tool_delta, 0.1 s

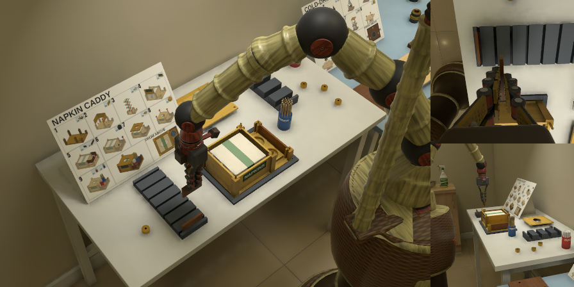R -66 1304 997, -2 100 0, -64 -1 77, 5. Base. Camera 1447, 0 75 66, 100 0 0

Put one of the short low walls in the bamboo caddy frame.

R447518476500499500495 B500500500
